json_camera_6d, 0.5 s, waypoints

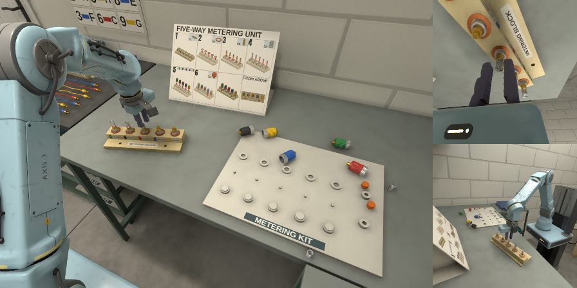R -250 -71 809, 6 71 71, -45 65 -61, 19. Base. Camera 599, -5 -71 -70
{"arm": {"position": [-0.250, -0.071, 0.809], "rotation": [0.892, 0.280, -0.355, -0.448, 0.651, -0.613], "gripper": 0.019}, "base": [0.000, 0.000, 0.000]}

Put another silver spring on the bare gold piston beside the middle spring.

{"arm": {"position": [-0.103, 0.012, 0.708], "rotation": [0.565, 0.565, -0.601, -0.823, 0.440, -0.360], "gripper": 0.019}, "base": [0.000, 0.000, 0.000]}
